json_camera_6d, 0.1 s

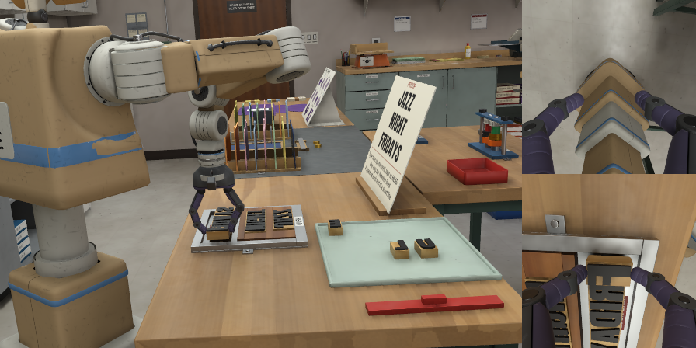R -99 121 1253, 6 97 25, -100 6 2, 45, tips 0 -31 146, 0 31 146. L -475 -4 1548, 5 97 25, 99 -9 12, 56, tips 0 37 146, 0 -36 147. Base. Camera 467, -6 -97 -25
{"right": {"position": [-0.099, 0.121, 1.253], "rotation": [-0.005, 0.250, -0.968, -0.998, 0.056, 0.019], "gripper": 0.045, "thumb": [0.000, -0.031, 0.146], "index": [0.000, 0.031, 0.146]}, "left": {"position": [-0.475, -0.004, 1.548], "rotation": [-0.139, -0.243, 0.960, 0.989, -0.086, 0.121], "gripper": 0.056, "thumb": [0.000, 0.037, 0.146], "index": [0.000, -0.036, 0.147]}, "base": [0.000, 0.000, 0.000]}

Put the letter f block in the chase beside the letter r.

{"right": {"position": [-0.099, 0.124, 1.255], "rotation": [-0.005, 0.250, -0.968, -0.998, 0.056, 0.020], "gripper": 0.031, "thumb": [0.000, -0.020, 0.143], "index": [0.000, 0.014, 0.142]}, "left": {"position": [-0.475, -0.004, 1.548], "rotation": [-0.139, -0.244, 0.960, 0.989, -0.085, 0.121], "gripper": 0.056, "thumb": [0.000, 0.036, 0.146], "index": [0.000, -0.036, 0.147]}, "base": [0.000, 0.000, -0.001]}
